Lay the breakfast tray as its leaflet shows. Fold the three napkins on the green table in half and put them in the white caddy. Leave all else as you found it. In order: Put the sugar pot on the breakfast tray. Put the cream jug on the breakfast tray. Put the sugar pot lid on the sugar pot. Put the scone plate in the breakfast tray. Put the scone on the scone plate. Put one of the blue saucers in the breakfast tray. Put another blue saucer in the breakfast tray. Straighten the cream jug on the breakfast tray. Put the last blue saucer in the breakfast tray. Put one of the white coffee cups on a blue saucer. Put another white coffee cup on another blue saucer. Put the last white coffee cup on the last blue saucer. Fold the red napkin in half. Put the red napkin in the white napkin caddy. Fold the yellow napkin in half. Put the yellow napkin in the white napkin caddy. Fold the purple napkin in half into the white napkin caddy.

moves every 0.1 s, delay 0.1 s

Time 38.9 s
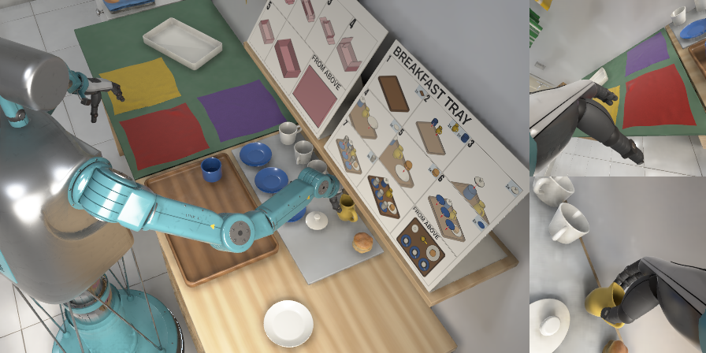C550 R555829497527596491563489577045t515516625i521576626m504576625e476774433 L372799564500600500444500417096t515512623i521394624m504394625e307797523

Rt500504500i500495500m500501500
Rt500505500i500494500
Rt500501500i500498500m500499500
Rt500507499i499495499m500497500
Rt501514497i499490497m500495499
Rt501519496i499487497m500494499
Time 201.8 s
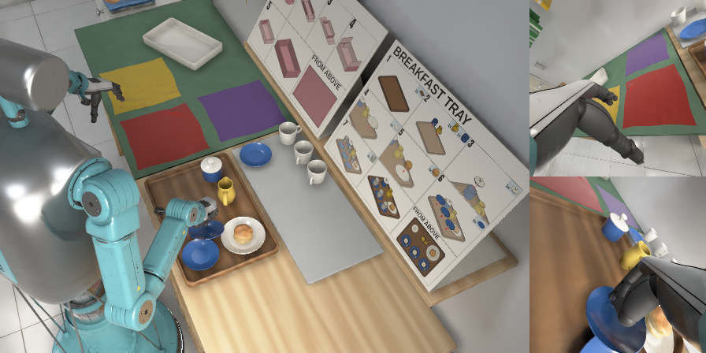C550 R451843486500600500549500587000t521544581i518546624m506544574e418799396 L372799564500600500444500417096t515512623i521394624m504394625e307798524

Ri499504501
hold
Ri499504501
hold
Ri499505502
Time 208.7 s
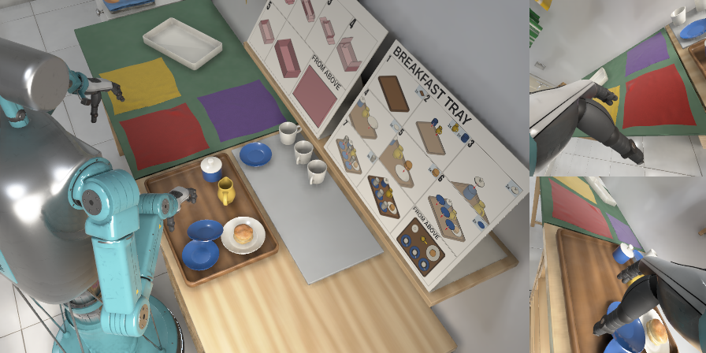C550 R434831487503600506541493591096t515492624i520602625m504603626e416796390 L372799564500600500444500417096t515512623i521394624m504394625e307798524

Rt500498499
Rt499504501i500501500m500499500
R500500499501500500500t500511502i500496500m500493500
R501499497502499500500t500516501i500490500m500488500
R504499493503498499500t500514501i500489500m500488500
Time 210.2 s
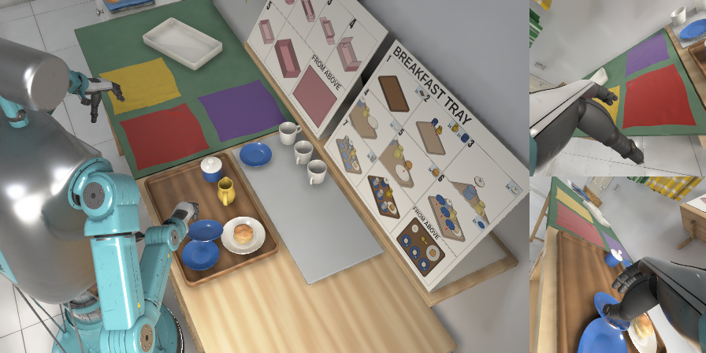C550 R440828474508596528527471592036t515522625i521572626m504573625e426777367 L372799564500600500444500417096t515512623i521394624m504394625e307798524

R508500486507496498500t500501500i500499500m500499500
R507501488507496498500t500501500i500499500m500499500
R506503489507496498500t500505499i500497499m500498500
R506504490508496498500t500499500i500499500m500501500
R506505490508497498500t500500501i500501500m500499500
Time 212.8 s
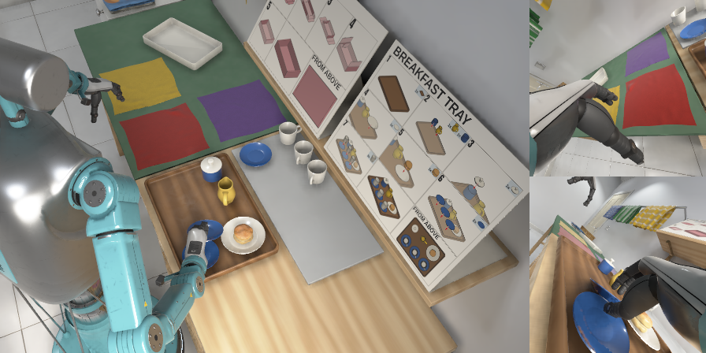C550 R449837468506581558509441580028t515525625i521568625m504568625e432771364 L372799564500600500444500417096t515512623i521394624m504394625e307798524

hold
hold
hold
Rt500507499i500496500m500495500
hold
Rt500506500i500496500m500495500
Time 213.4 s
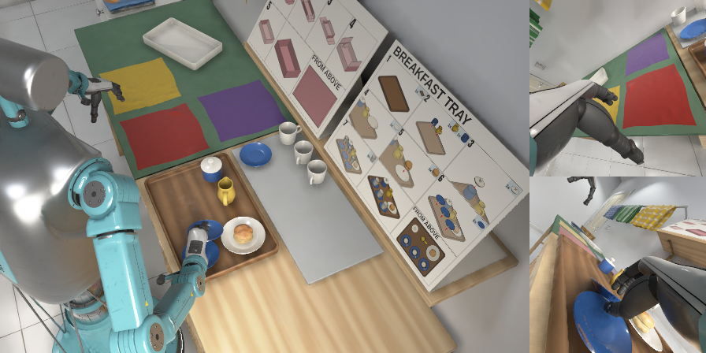C550 R449838468506581558509441580026t515527625i521568625m504567625e432772365 L372799564500600500444500417096t515512623i521394624m504394625e307798524

Rt500503500i500496500m500495500
Rt500503500i500496500m500495500
Rt500504500i500496500m500495500
Rt500504500i500495500m500495500
Rt500504500i500496500m500495500
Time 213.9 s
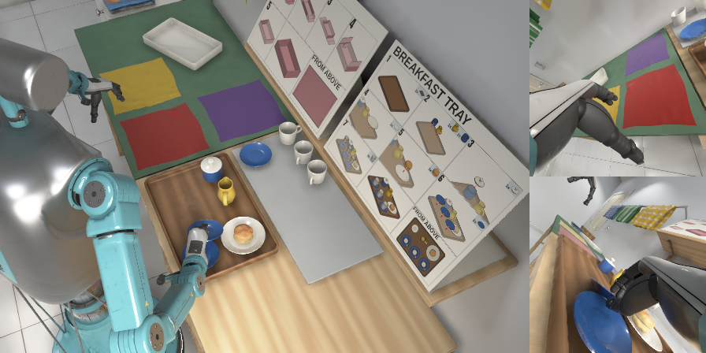C550 R449838468506581558509441580010t515535624i521561625m504558625e432772365 L372799564500600500444500417096t515512623i521394624m504394625e307798524

Rt500504500i500495500m500495500
Rt500504500i500495500m500495500
Rt500501500i500495500m500500499
Rt500499500i500495500m500501499
Rt500508497i500496498m500496498
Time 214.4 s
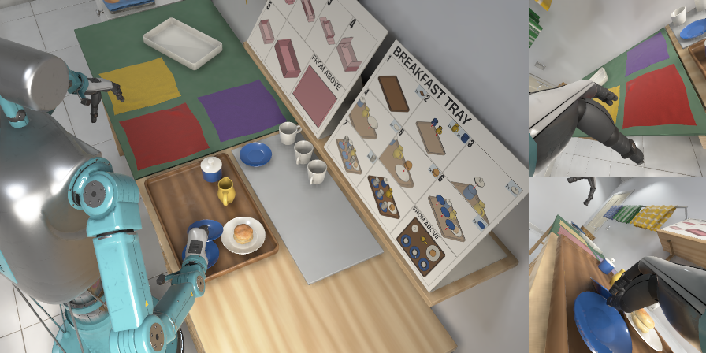C550 R449838468506581558509441580002t515537625i521554626m504555626e432772365 L372799564500600500444500417096t515512623i521394624m504394625e307798524

Rt501516494i499493496m500493498
Rt502521491i499490494m500492497
Rt502520492
hold
R500501500m501492496
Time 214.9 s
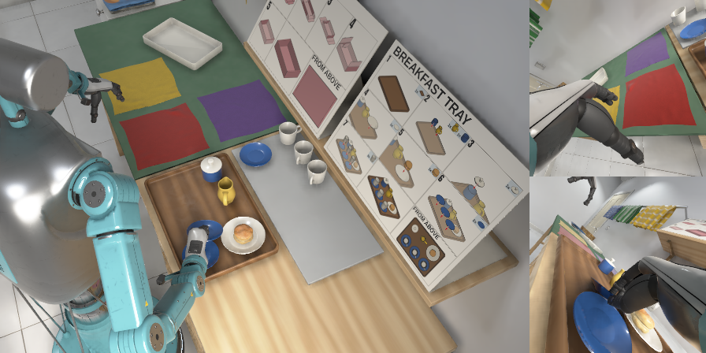C550 R449838468506581558509441580000t515539624i521553624m503554625e432772365 L372799564500600500444500417096t515512623i521394624m504394625e307798524

hold
hold
hold
R500499500
R499498500500501500500
R497496502501502499500
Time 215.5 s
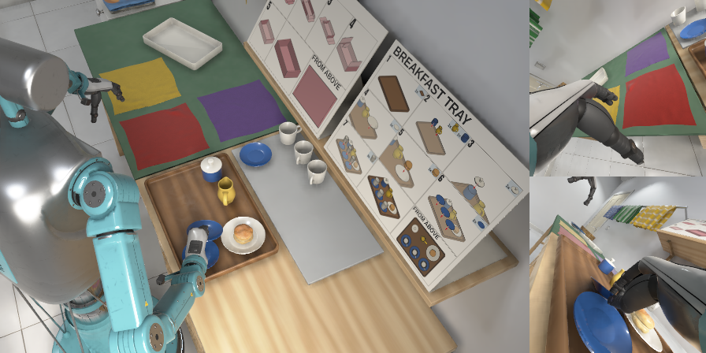C550 R449838468506581558509441580000t515540624i521553624m504554625e432772365 L372799564500600500444500417096t515512623i521394624m504394625e307798524

R494495503501503499500
R491496506501504500500
R488498508501504500500
R487499509501505500500
R486499510501505500500
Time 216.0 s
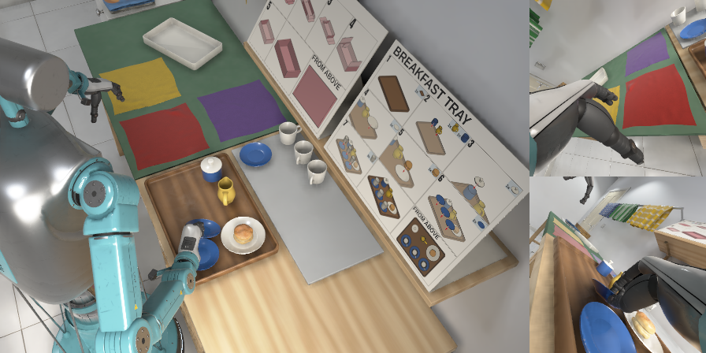C550 R445836471511580559514440579000t516540624i521554625m504553625e425774365 L372799564500600500444500417096t515512623i521394624m504394625e307798524

R486499510501505500500
R486500509501505500500t502517493
R486501509501506500500
R485502509500505500500
R485501509500505500500
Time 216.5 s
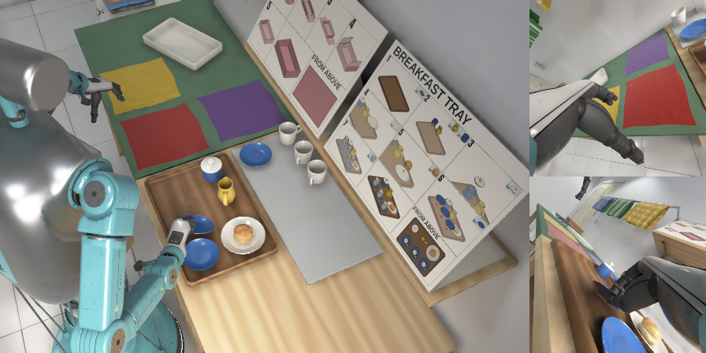C550 R438837476517579559522439576000t517540624i521554624m504552624e410779368 L372799564500600500444500417096t515512623i521394624m504394625e307798524

R487501508500505500500
R490501506
R493501504500502500500t499518493
hold
hold
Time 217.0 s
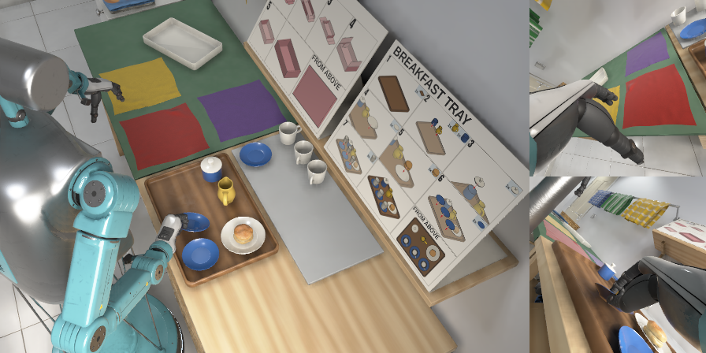C550 R433837479521579558526438574000t517540624i521554624m504551624e398781373 L372799564500600500444500417096t515512623i521394624m504394625e307798524

hold
R500499500500499500500
R500498500500497500500
R500497501500495501500
R500497501500494501500
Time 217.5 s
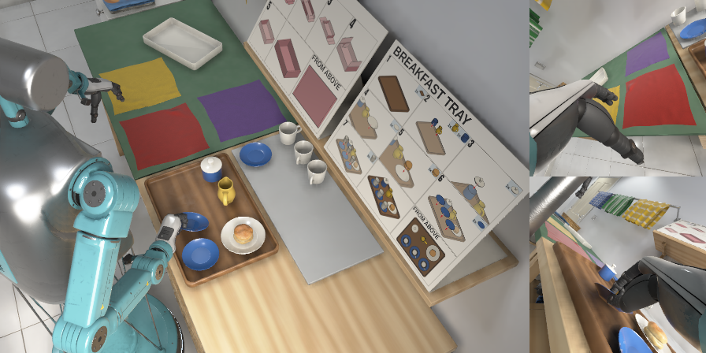C550 R433837479520579558525438575000t517540624i521554624m504551624e399781372 L372799564500600500444500417096t515512623i521394624m504394625e307798524

R500498502500493500500
R500498502500492500500
R500499502500491500500
R500500502500491500500
R500500502500491500500t498518493
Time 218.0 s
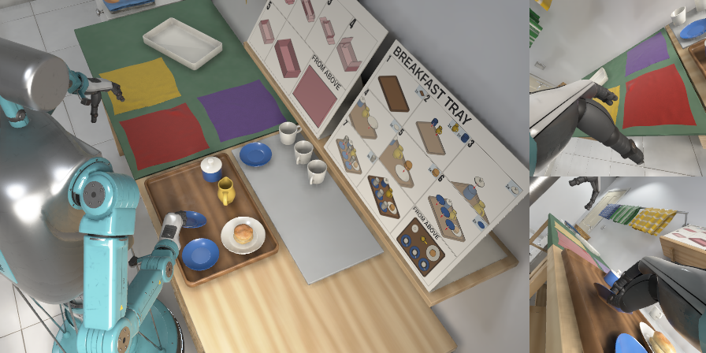C550 R433836480511579560514439578000t517540624i521554624m504551624e412780370 L372799564500600500444500417096t515512623i521394624m504394625e307798524

R499500502500491500500
R499500502500491500500
R500500502500492500500
R500501502500493500500
R500502501500495500500
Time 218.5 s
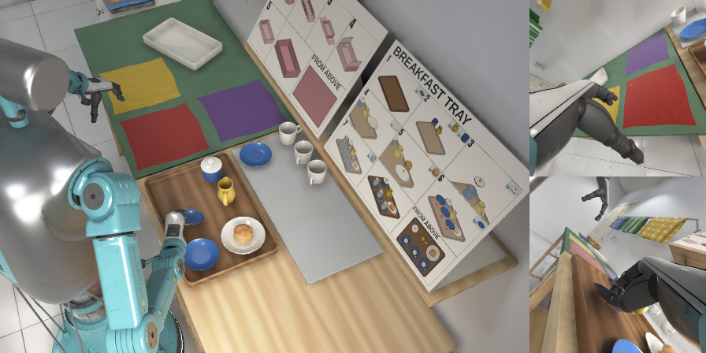C550 R432836481503579561503439579000t516540624i521554624m504552624e427779370 L372799564500600500444500417096t515512623i521394624m504394625e307798524

R500503501500497500500
R500504500
R500503500
R500502500
hold
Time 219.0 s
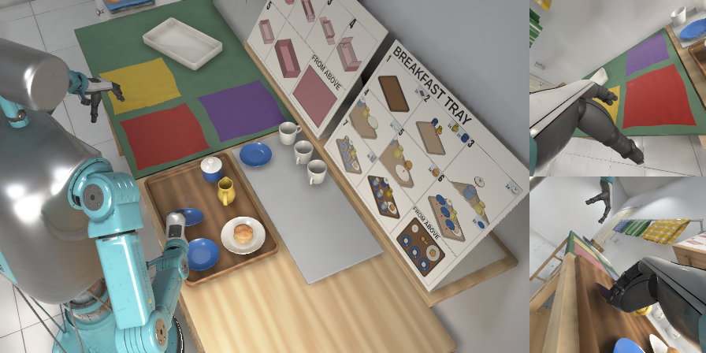C550 R432837481499579561499439579000t516540624i521554624m504552624e432779371 L372799564500600500444500417096t515512623i521394624m504394625e307798524

hold
Rt497518492
hold
hold
R500501501t499509497i500495498m500497499
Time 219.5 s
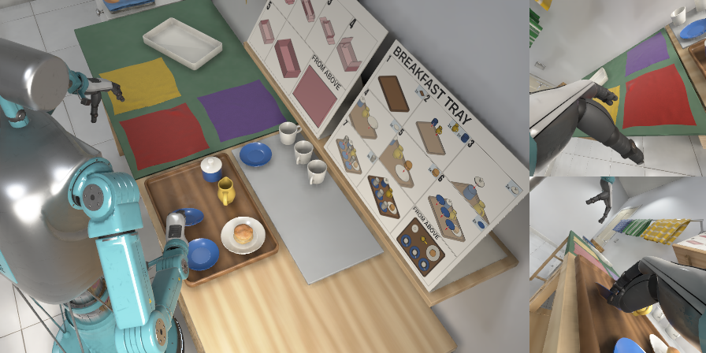C550 R432837481499579561499439579000t516540624i521553624m504552624e432780371 L372799564500600500444500417096t515512623i521394624m504394625e307798524

R500502500t501500500i500500501m500499500
R500502500t500499500i500501500m500501500
R500503499t500499500i500502500m500502500
R500503499501500500500t499499500m500503500
R500503499t499498500i500503500m500503500
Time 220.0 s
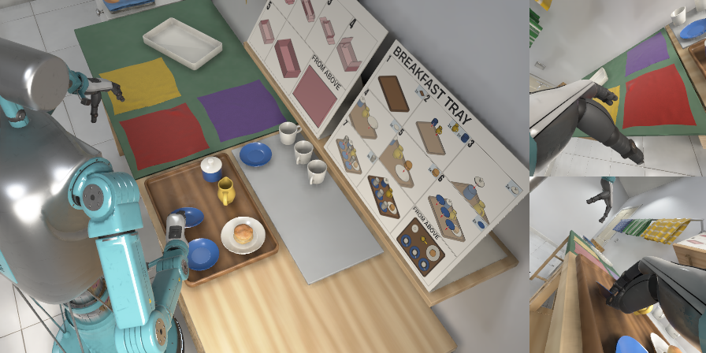C550 R432838481499579561499439579002t517537625i521555625m504553624e432780371 L372799564500600500444500417096t515512623i521394624m504394625e307798524

R500502498t499492499i500509500m500510500
R500502496t499486499i500513500m500514500
R500502495m500512501
R500502495t499491500
R500502495t500497500
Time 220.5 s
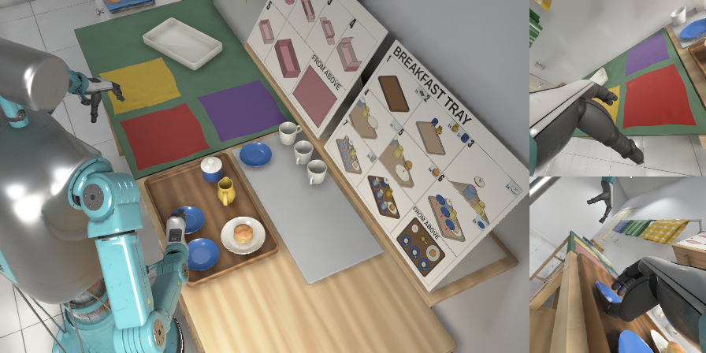C550 R432839480499579562499438579027t515525624i521567625m504567625e431780371 L372799564500600500444500417096t515512623i521394624m504394625e307798524

R500502495t500501500
R500502495
Rt500502501
R500501498
Rt500501500
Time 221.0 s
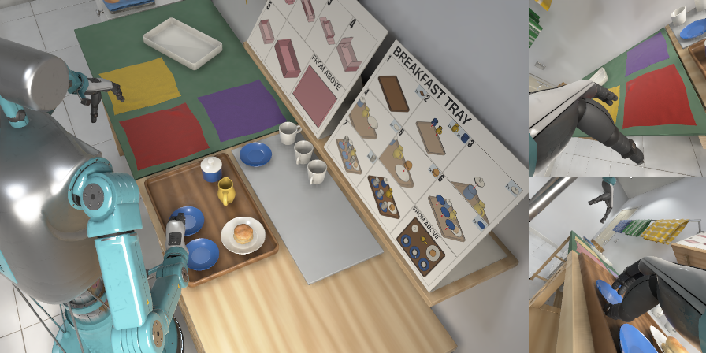C550 R432840477499579562499438579031t515523624i521569625m504569625e430779370 L372799564500600500444500417096t515512623i521394624m504394625e307798524

hold
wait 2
Re493502500
Re488503500
Re487503500
Re487503500
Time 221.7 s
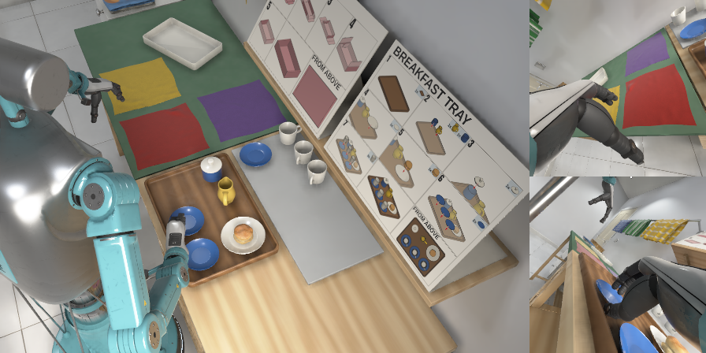C550 R432841477499579562499438579030t515524624i521569625m504569625e428779369 L372799564500600500444500417096t515512623i521394624m504394625e307798524

Re486503501
R500499500t500496500i500505500m501505500e488502501
R500497500499500500500t500490500i500510500m501511500e495500499
R501495501498501500500t500485500i500515500m500516500
R502491502496503500500t500486500i500513500m500514500
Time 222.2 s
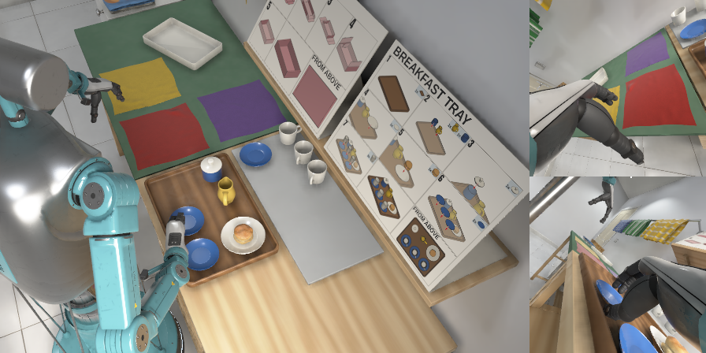C550 R432840477499579562499438579038t515520624i521574625m504573625e422780369 L372799564500600500444500417096t515512623i521394624m504394625e307798524

R502487503495505500500
R503484505493508499500
R504484508492511498500
R505484509492512498500
R506484510492513499500
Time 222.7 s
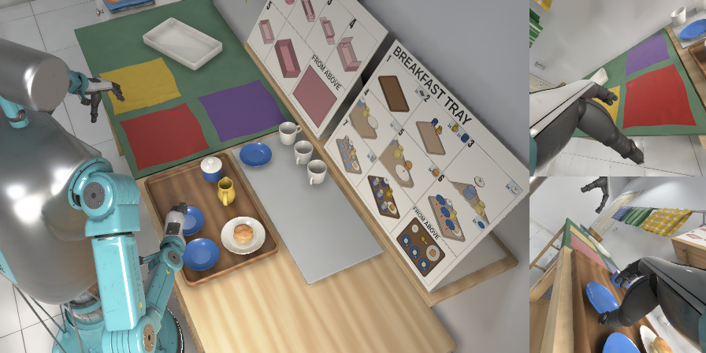C550 R434834479507585553508447584065t515507624i521587625m504587625e426777368 L372799564500600500444500417096t515512623i521394624m504394625e307798524

R507486511492514499500
R509489512492514499500
R510491513493514499500
R510492514493515499500
R510493514493515500500
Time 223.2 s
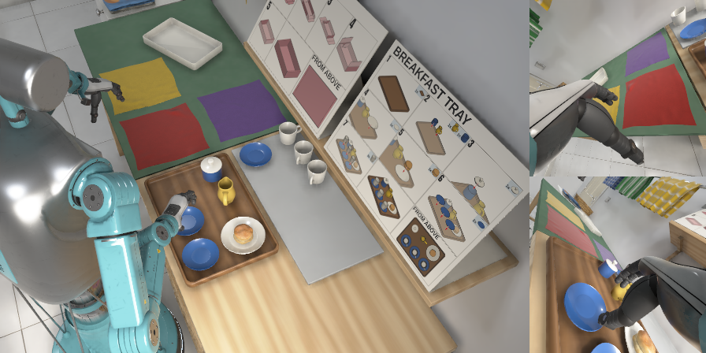C550 R438827484519591537528459587066t515506624i521587625m504587625e427784373 L372799564500600500444500417096t515512623i521394624m504394625e307798524

R511493515493515500500
R512493515493515500500e486524534
R511493515494515501500
R511493514494514501500
R511493514493514501500e494519542
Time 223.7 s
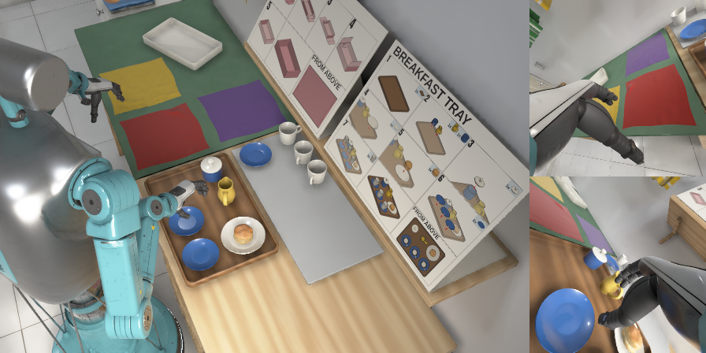C550 R444824491527594520551469580066t515506624i521587625m504587625e418796390 L372799564500600500444500417096t515512623i521394624m504394625e307798524

R511493515493514501500e504516544
R513494516494515502500e509513545
R513496517494515502500e511510545
R514497518494515501500e513507546
R515499519495515501500e514504545
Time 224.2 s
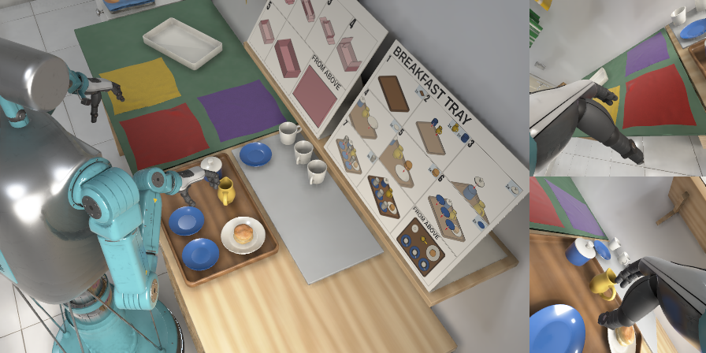C550 R450821498527596503569478569066t515506624i521587625m504587625e419804412 L372799564500600500444500417096t515512623i521394624m504394625e307798524

R517500520495515501500e513501544
R517500520495515502500e507498543
R517500520496515502500e502496542
R516501519496515502500
R515502517497513501500
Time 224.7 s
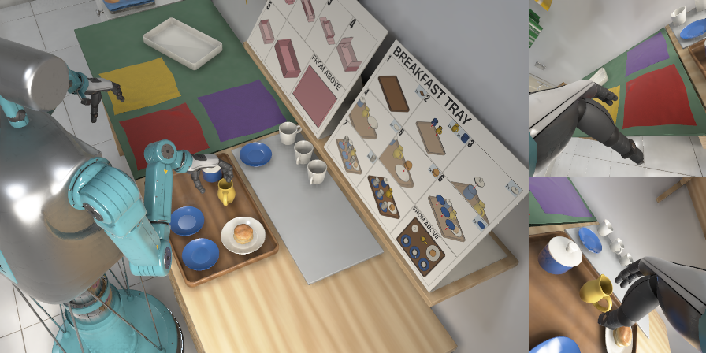C550 R458821508522596486587487547066t515506624i521587625m504587625e424804435 L372799564500600500444500417096t515512623i521394624m504394625e307798524

R512504513497509501500
R509508508498506501500
R506510504
R504512501
R502511500
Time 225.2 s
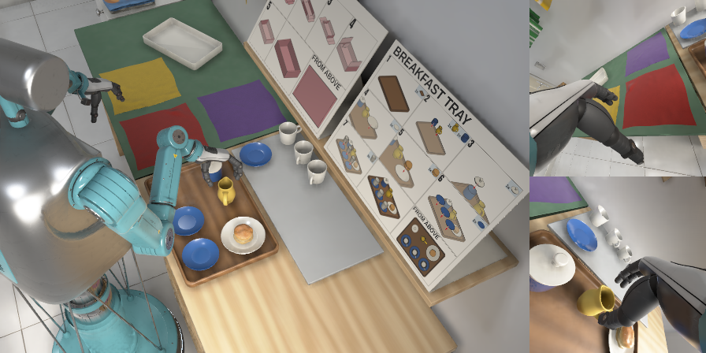C550 R464824514518596478594490533066t515506624i521587625m504587625e424801446 L372799564500600500444500417096t515512623i521394624m504394625e307798524

R501510499
R501509499
R501508500
R500506500
R500504500
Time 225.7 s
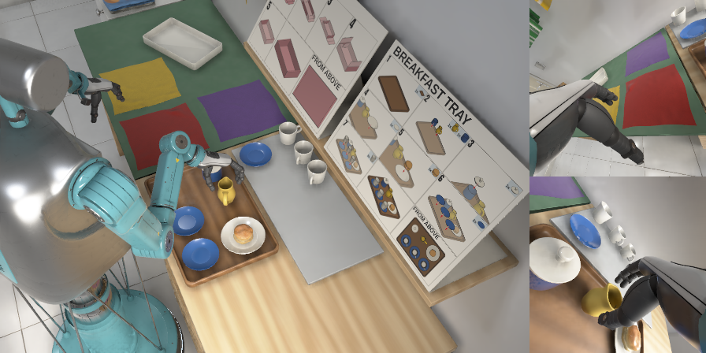C550 R465829514518596479594490534066t515506624i521587625m504587625e424802445 L372799564500600500444500417096t515512623i521394624m504394625e307798524

hold
hold
Rt500503500i500498500m500499500
Rt500506500i500494500m500495500
Rt500506500
Rt500505500i500494500m500495500
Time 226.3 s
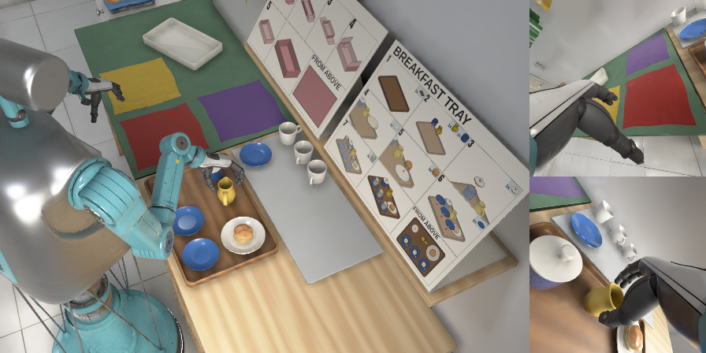C550 R465830514518596479594490534059t515510624i521583625m504585625e424802445 L372799564500600500444500417096t515512623i521394624m504394625e307798524

Rt500505500i500495500m500495500
Ri500495500m500495500
Rt500504500i500496500m500495500
Rt500504500i500496500m500495500
Rt500504500i500496500m500495500
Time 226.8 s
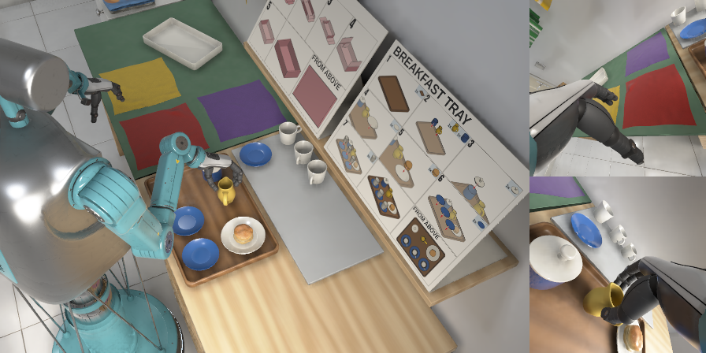C550 R465830514518596479594490534045t515516624i521576625m504577625e424802445 L372799564500600500444500417096t515512623i521394624m504394625e307798524

Rt500504500i500496500m500495500
Rt499500500i500501500m500499500
Rt500507499i500497500m500498499
Rt501514498i500493499m500496499
Rt501519496i500489498m500494498
hold
Rt501518496i500488498m500492498
hold
hold
Rt501518496
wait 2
R500499499
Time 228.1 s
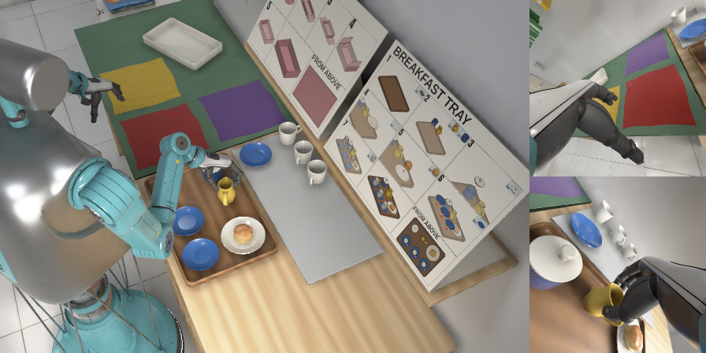C550 R465830514518596479594490534038t516520624i522572625m504573625e424802445 L372799564500600500444500417096t515512623i521394624m504394625e307798524

R500498499500498499500
R500496499501496499500
R500496498501495499500
R500497497500493500500
R499499497500491500500e509501488
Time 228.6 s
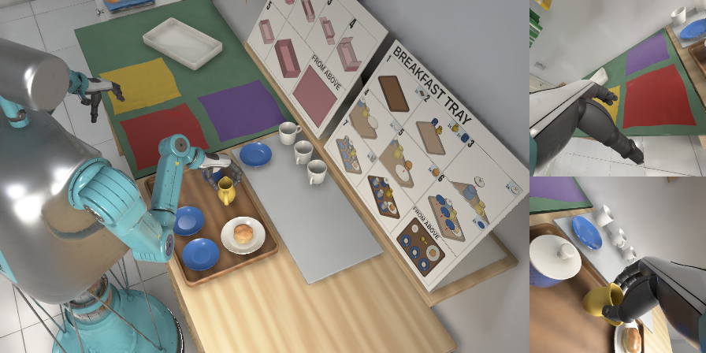C550 R465829513520596481592489538038t516520624i522572625m504573625e424802442 L372799564500600500444500417096t515512623i521394624m504394625e307798524

R500499497500490500500e516500486
R500498497500490500500e521499485
R499499497500490500500e522498486
R499499497500490500500
R500499497500490500500
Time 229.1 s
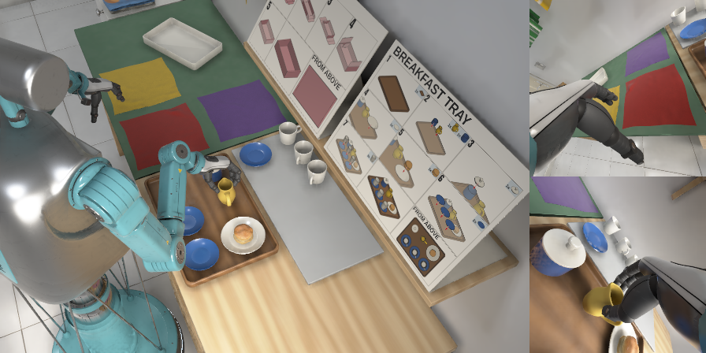C550 R465829512523596484583489554038t516520624i522572625m504573625e432802435 L372799564500600500444500417096t515512623i521394624m504394625e307798524

R500500497500491500500
R499500498500493501500
R499500499500496501500
R500499500500498500500
hold
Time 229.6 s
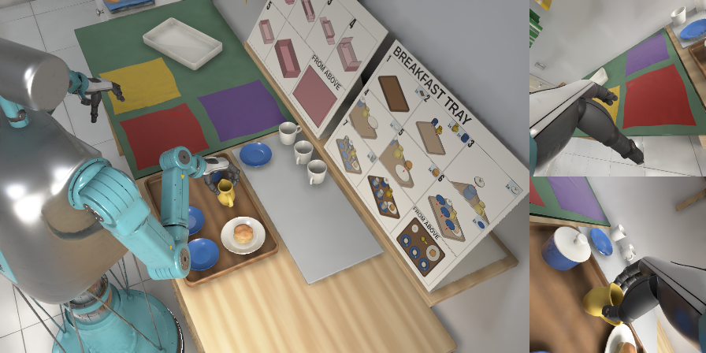C550 R464829511524596487576489564038t516520624i522572625m504573625e436802430 L372799564500600500444500417096t515512623i521394624m504394625e307798524

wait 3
R500500500
R500501500
R500502500
hold
R499501500
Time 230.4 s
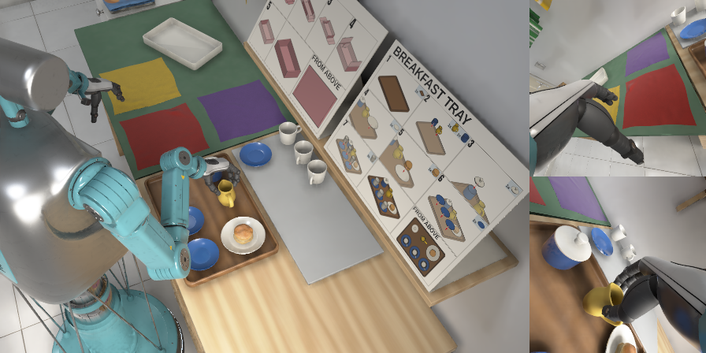C550 R465829511525596487576489565038t516520624i522572625m504573625e436802429 L372799564500600500444500417096t515512623i521394624m504394625e307798524

R499501500
R500502500
hold
R500499500
hold
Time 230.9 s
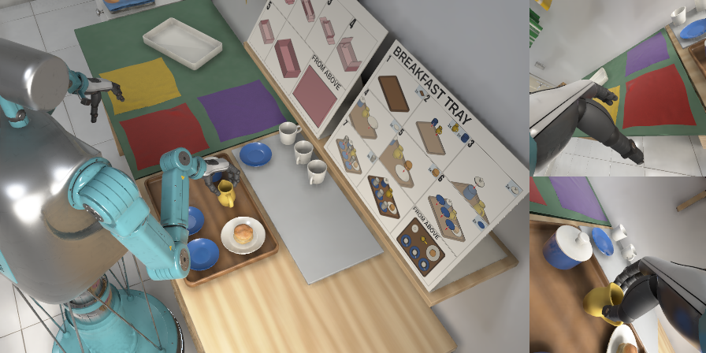C550 R465830511525596487576489565038t516520624i522572625m504573625e435802429 L372799564500600500444500417096t515512623i521394624m504394625e307798524

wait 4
R500500499t501517496i499490497m501493498
Rt501508499i499495499m500497499
Rt500499500i500501500m499500500
Rt500499500m500501500
Rt500499500i500502500m500502500
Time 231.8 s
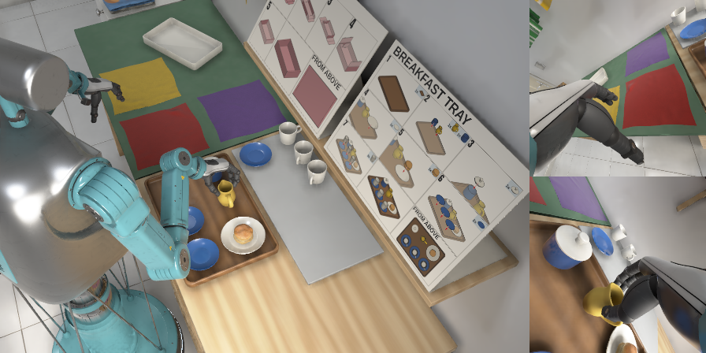C550 R465830511525596487576489565041t516518624i521573625m504574626e435802429 L372799564500600500444500417096t515512623i521394624m504394625e307798524

Rt500498500i500502500m500503500
Rt500496500i500504500m500504500
Rt500491500i500510500m500508500
Rt500490500i500513500m500510500
Ri500509500
